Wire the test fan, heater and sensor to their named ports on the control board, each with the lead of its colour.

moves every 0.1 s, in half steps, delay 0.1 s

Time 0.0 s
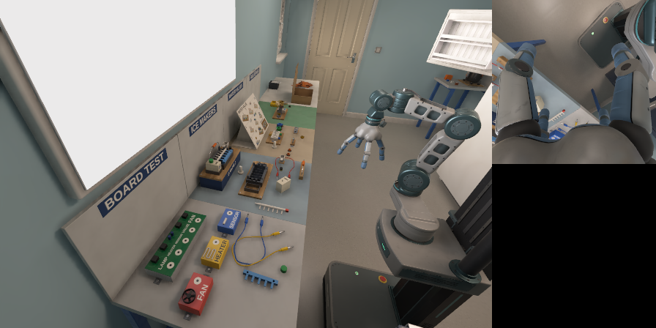C535 R638638475500600500475500403160t500407658i593500658m500593658r407500658e698581440

hold
B504500501
B514500505
B527500511
B540501516
B549501519
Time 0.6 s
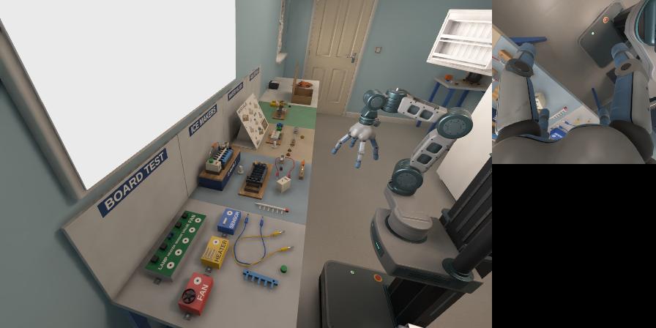C535 R625638476500600500478500402160t500407658i593500658m500593658r407500658e686582443

B555501520
B559501521
B559501521
B554501520
B547501517
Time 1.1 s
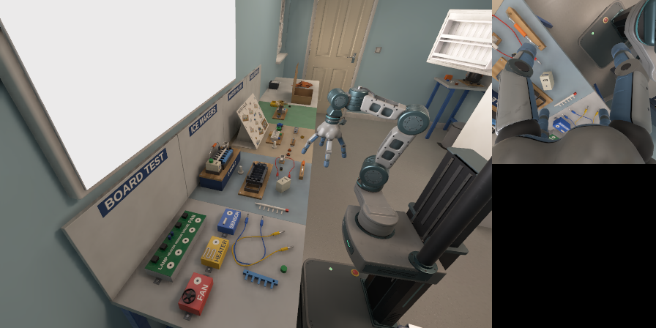C535 R588638477500600500486500401160t500407658i593500658m500593658r407500658e652581449

B538501514
B526500509
B512500503
hold
hold
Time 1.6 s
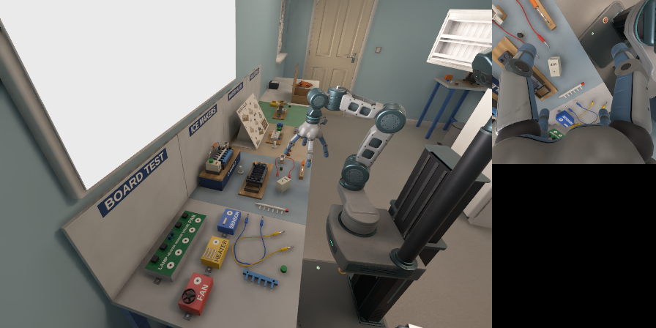C535 R574638477500600500489500401160t500407658i593500658m500593658r407500658e639581451

hold
hold
hold
R492512494t500502500i498500500m500498500r502500500e491512477
R480524484t500512500i488500500m500488500r512500500e477524454
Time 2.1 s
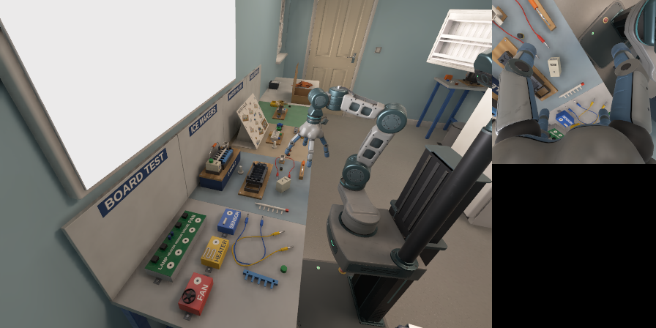C535 R574639476500600500489500401160t500407658i593500658m500593658r407500658e639582449

R469536470e471530443
R467542464t500511499i489500499m500489499r511500499e476522468
R461550456t500511499i490500499m500490499r510500499e480512494
R452558451502502500500t500512500i489500500m500489500r511500500
R444558445511506502500t500513500i488500500m500488500r512500500
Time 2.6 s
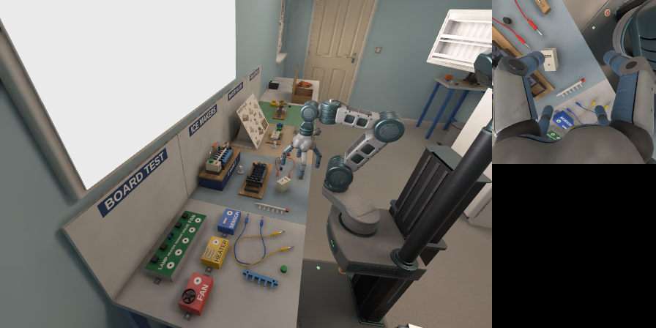C535 R564652466500600500488500401129t500427657i575500657m500575657r425500657e632587444

R444552441519512504500t500513500i488500500m500488500r512500500
R443550437528516504500t500512500i488500500m500488500r512500500
R433550429534520505500t500512500i488500500m500488500r512500500
R425546421539524508500t500512500i488500500m500488500r512500500
R422542417539524510500t500512500i488500500m500488500r512500500
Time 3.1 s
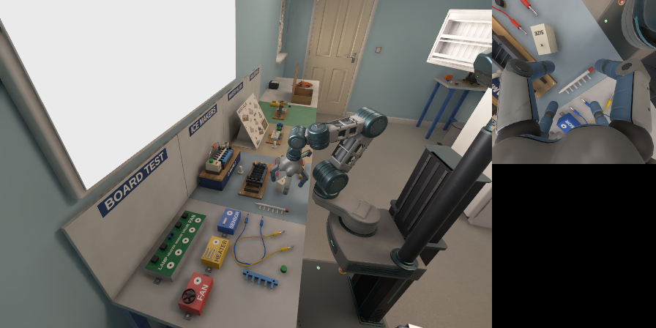C535 R548664451499597522474521406096t500444657i559500658m500559658r441500658e619586450

R422538417538522512500t500512500i488500500m500488500r512500500
R421534415538522514500t500512500i488500500m500488500r512500500
R419530414538520516500t500512500i488500500m500488500r512500500
R417526414537520516500t500512500i488500500m500488500r512500500
R417526416537518518500t500512500i488500500m500487500r512500500
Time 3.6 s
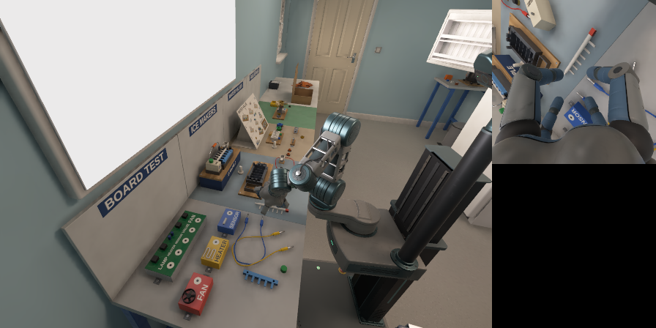C535 R524674427496581559450550429056t500465657i540500658m500540658r460500658e574582413

R415526417537518518500t500511500i488500500m500487500r512500500
R419526424535516519500t500505500i487500500m500487500r513500500
R427530439531514518500t500504500i494500500m500494500r506500500
R445532463522508516500i494500500m500495500r506500500
R467536491512504508500t500507497i491500496m500491496r509500496
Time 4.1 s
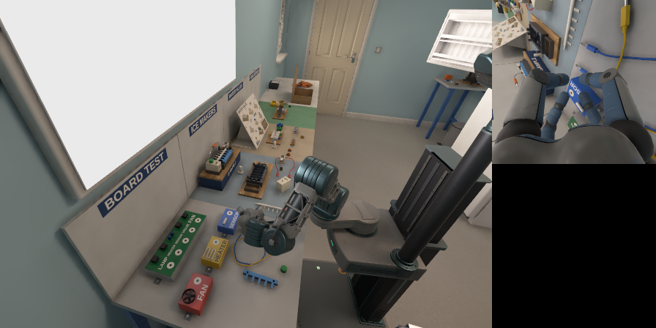C535 R506679410495561579434558452031t500476658i526500658m500526658r474500658e553598380

R485528507505502503500t500501499i498500499m500498499r502500499
R494514508t500499500
Rt500497502i502500502m500503502r498500502
hold
hold
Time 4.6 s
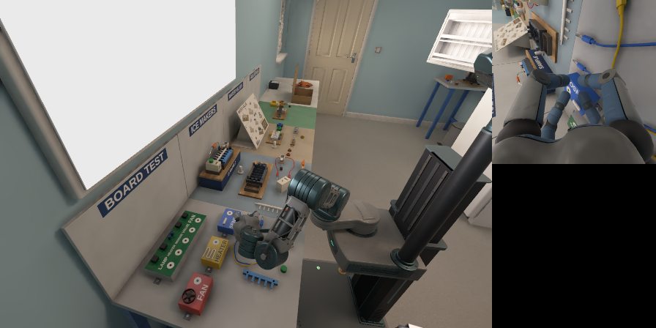C535 R503684411495557582432558455028t500476658i523500657m500524657r476500657e548605374

hold
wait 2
R502510520
R505520538500498500500
R506530552
R506534552
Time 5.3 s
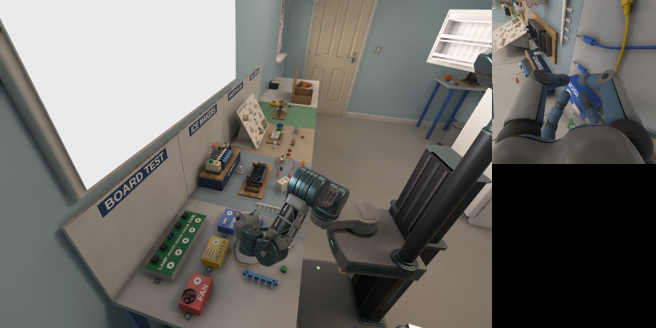C535 R503686415494557582432558455028t500476658i523500658m500524658r477500658e547604376

R506534546500498500500
R505530538
R502526526
R500522518
R501518514
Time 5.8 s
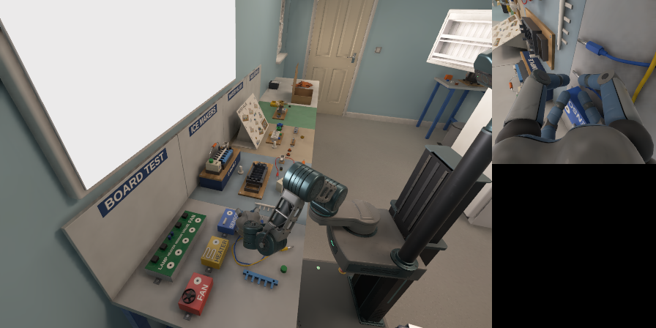C535 R504695426493557582433558454028t500476658i523500658m500524658r477500658e544606382

R500514510
R499508506
hold
hold
R500500500i501500500
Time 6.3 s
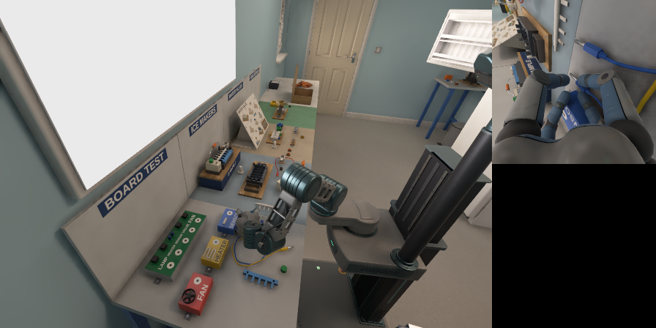C535 R505698428493557582433558454028t500476658i523500658m500523657r477500658e543607383

Rt500506500i495500500m500495500r506500500
R500504500
R500506500t500506500i495500500m500495500r506500500
R500506500t500506500i494500500m500494500r506500500
R500506500t500506500i494500500m500494500r506500500
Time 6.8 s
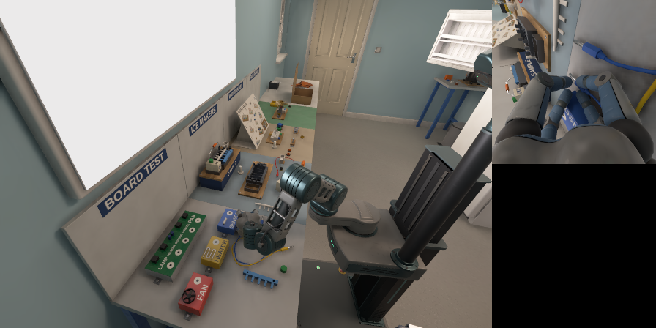C535 R505698428493557582433558454016t500484658i519500658m500519658r483500658e543607383

Rt500506499i494500499m500494499r506500499
Rt500506500i492500499m500492499r506500500
Rt500506500i491500499r506500500
Rt500506499i491500498m500491498
Rt500505499i489500498m500489498r506500499
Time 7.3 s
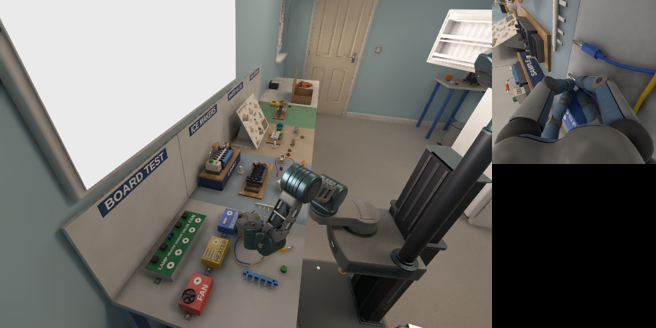C535 R505698428493557582433558454009t500490659i517500660m500518660r488500659e543607382

Ri488500497
Rt500504498i491500496m500491496r506500497
Rt500506496i487500493m500487493r510500495
R499506506t500506497i487500494m500487494r509500496
R499504504t500506497i486500494m500486494r509500495
R499500504
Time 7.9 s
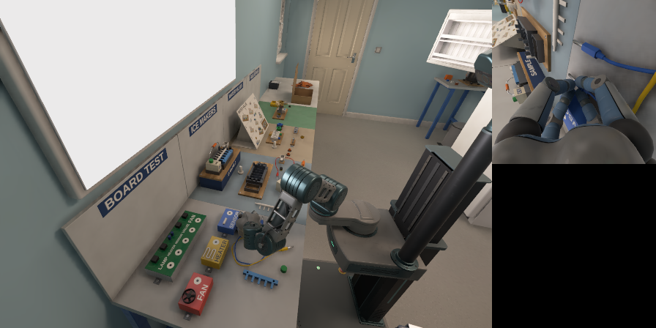C535 R505698428493557582433558454007t500491659i517500661m500517661r489500660e543607382

R499498504
R499496504t500505497r508500496
R500494502m500489495
R500488500
R500480500
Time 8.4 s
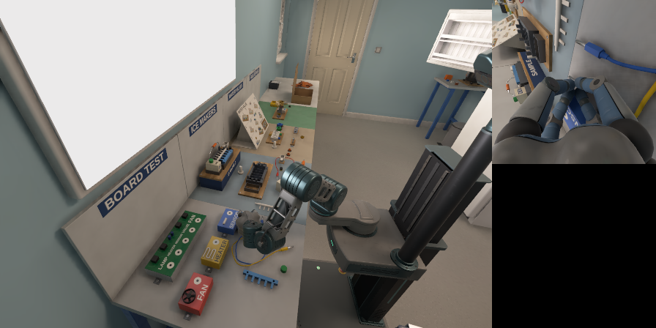C535 R505696428494557582433558454004t500491658i514500660m500514660r489500659e544606383

R500470500r507500496
R500466500
R502478500
R500492500500500500500t500504497r507500496
hold
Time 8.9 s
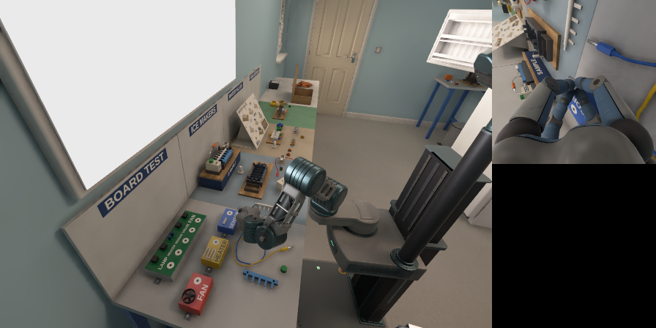C535 R505690428493557582433558454004t500491658i514500660m500514660r489500659e546602385

Rr506500496
hold
R500498502498500500500t500504498
R500484502489500505500t500503498
R500470502477502509500r506500497
R501464504470502511500r505500497
R497464505468504511500
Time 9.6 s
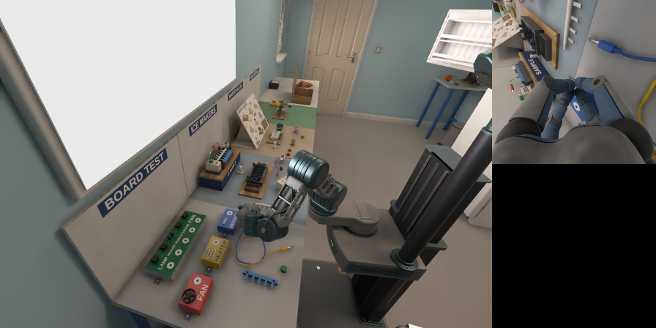C535 R504686428491566575430549448005t500490657i514500660m500514660r489500658e553594394

R497464505466504512500t500503498
R497464505466504512500
R495464507465504510500
R494466508465506510500
R492466508463506510500
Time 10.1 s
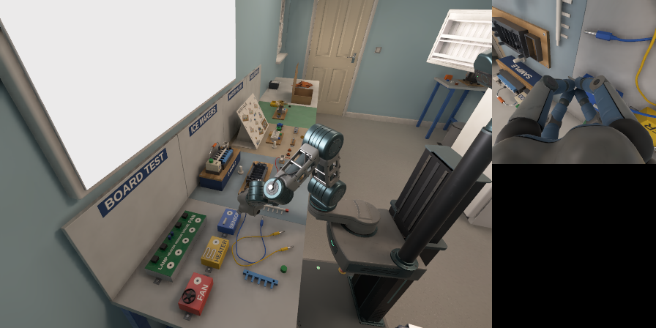C535 R503677429485585551424524439005t500490657i514500660m500514660r489500658e567584415

R492468508463506510500
R488468509465506508500
R486468509465506508500
R486470511463506508500
R485472514463506508500
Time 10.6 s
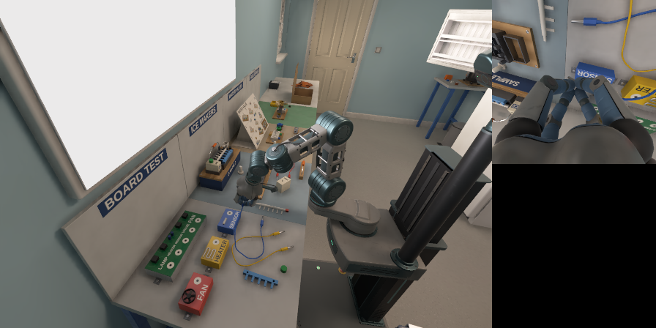C535 R500670430480595526420499440005t500490657i514500660m500514660r489500658e577581427

R481474515463504508500
R479478515463504506500
R475482518462506505500
R473490518464506504500
R471502519464506504500
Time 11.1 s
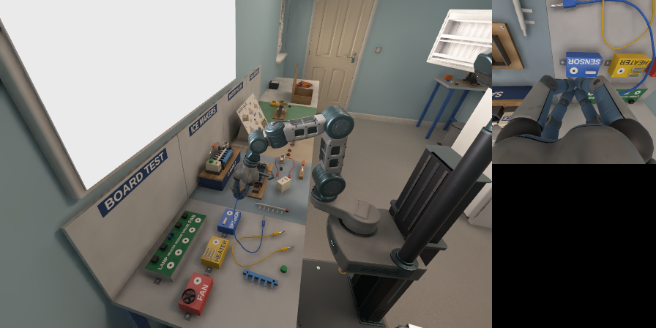C535 R494663433474596491417473450005t500490657i514500660m500514660r489500658e580581440

R473512518462506505500
R477522516460506505500
R482528512462506505500
R486532511462506503500
R490536509462504503500
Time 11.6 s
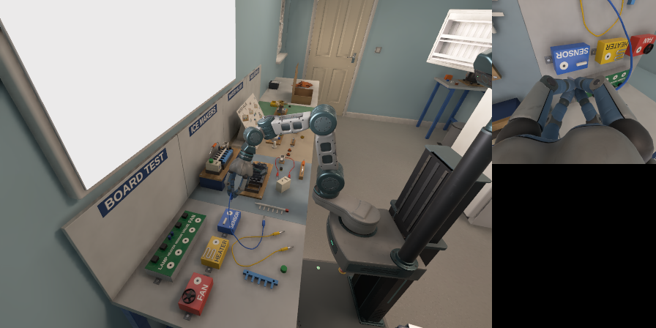C535 R489666436470589465417458465005t500490657i514500660m500514660r489500658e573584450

R492538508462504503500
R495538505464504502500
R498536502473504500500
R498534500
R500530500496500501500
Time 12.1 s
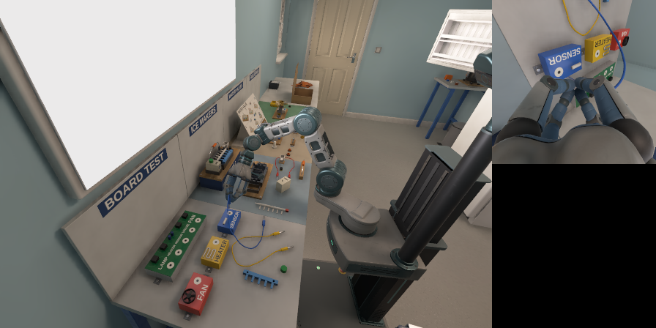C535 R487675437467573441416448483005t500490657i514500660m500514660r489500658e563592463

R500526500
R500516502
hold
hold
hold
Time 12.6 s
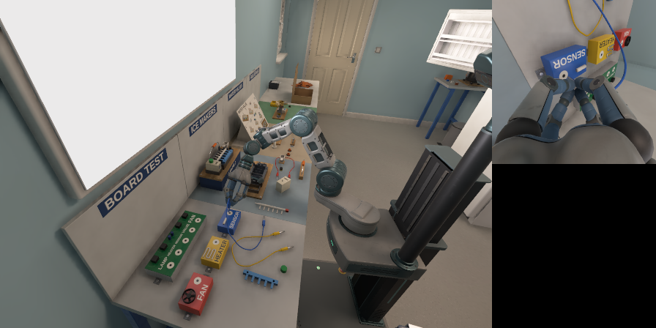C535 R487680437467572439416448484005t500490657i514500660m500514660r489500658e561594465

hold
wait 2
R500496500506500490500
R500494500513500485500
R500500498510500490500
R500506498
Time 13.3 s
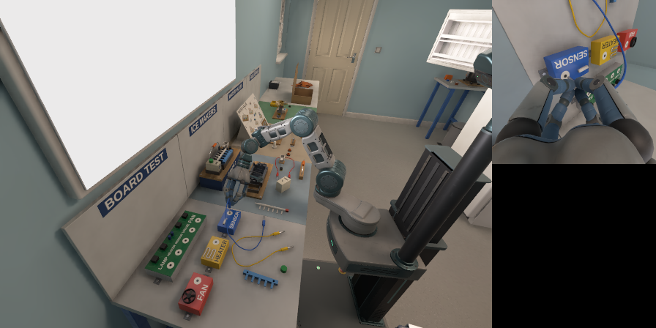C535 R487680437472578444413455481005t500490657i514500660m500514660r489500658e561593462

R500508500
R500508500
R500510500
R500512500
R500514500
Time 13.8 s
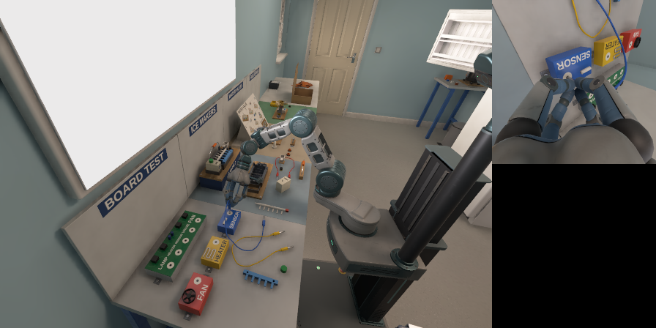C535 R487683437472578444413455481005t500490657i514500660m500514660r489500658e560594463

R500514500
R500514500
R500512500
hold
R500506500502500498500
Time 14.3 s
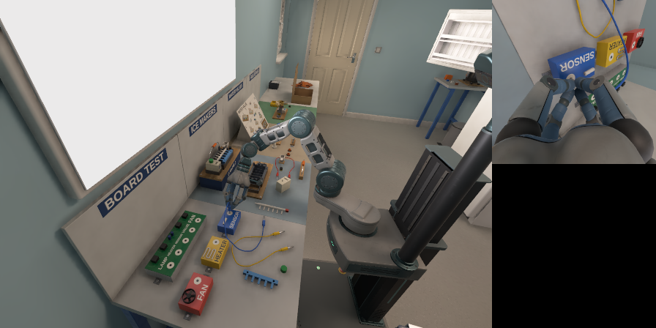C535 R487685437472578444413454481005t500490657i514500660m500514660r489500658e559595463

hold
hold
R500504500502500498500t500502499m500490495
R500502500505500497500t500496500i495500496m500496496r498500499
R500500498511500493500t500485500i506500497m500507497r486500500
R499498496513500493500t500478500i514500497m500513498r478500500
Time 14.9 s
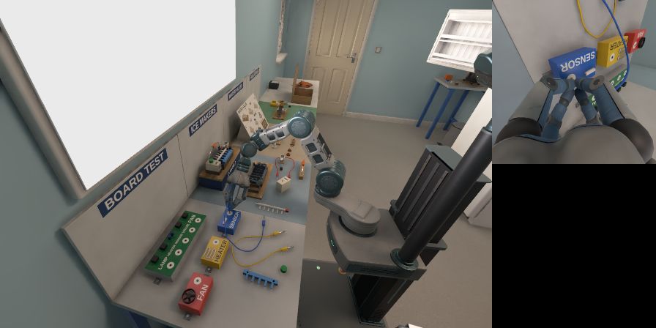C535 R487685438473580446412457480008t500488657i514500660m500515659r487500657e559594462

R496494493509502496500i515500498m500514499
R493490489505502497500t500491500r490500500
R493490487503500497500t500499500i505500500
R493490485m500501500r501500500
R495490485502500498500
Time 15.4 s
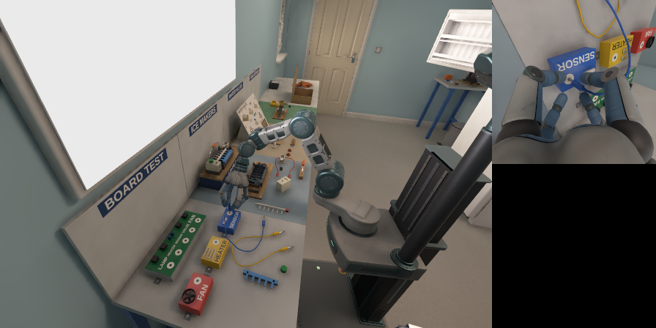C535 R486684436476584451410461478041t500468657i529500657m500529657r468500658e559593458

R495492487503500497500t500501500r502500500
R496496493t500501500
Rt500501500
R500498500t500501500i499500500r501500500
hold
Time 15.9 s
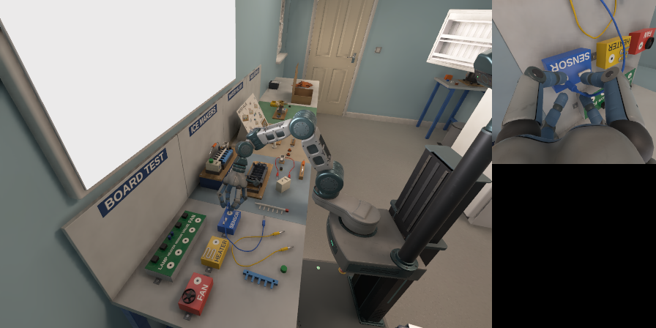C535 R485682433477585452410463477039t500470657i529500657m500528657r470500658e558592456

hold
Rt500501500r501500500
Rt500504500i496500500m500495500r505500500
R500498500500500502500
R500496500t500504500i496500500m500495500r505500500
R502496500500500502500t500504500i496500500m500495500r505500500
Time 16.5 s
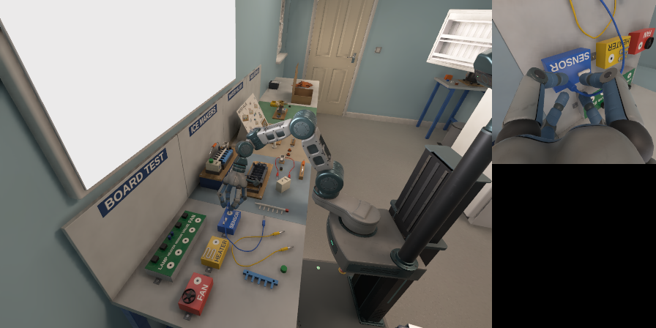C535 R485682433477585452410462477031t500474657i525500657m500525657r475500658e559592455

Rt500504500i496500500m500495500r505500500
Rt500504500i496500500m500495500r505500500
Rt500504500i496500500m500495500r505500500
Rt500504500i496500500m500495500r505500500
Rt500504500i496500500m500495500r505500500
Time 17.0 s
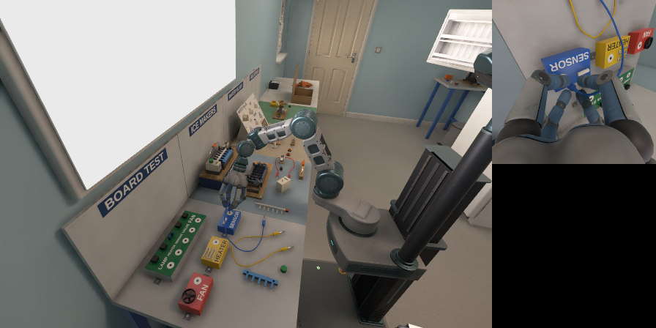C535 R485681433476585453410462477018t500480657i520500657m500518657r481500658e559591455

Rt500504500i496500500m500495500r505500500
Rt500504500i496500500m500495500r503500500
Rt500504500i496500500m500495500r500500499
Rt500499500i496500500m500500499
Rt500499500i496500500m500500499r500500499
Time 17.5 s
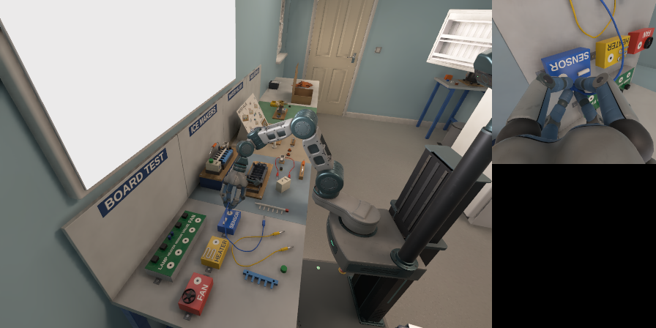C535 R485681433476585453410462477009t500485658i514500657m500513658r484500658e559591455

R496502499501500494500t500507497i492500496m500489495r510500496
R494502501500500490500t500521488i472500480m500468479r531500480
R494506501t500532477i457500461m500454460r545500462
R498512500t500535473i454500454m500451451r548500454
R500520500t500534474i455500456m500452452
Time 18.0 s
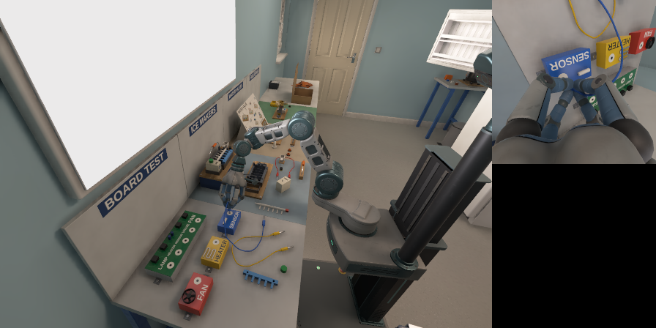C535 R484682433480586453409466477004t500487656i510500656m500510657r487500656e556593456

R500526498
R500526500
R500532498t500533474
R500528498
hold
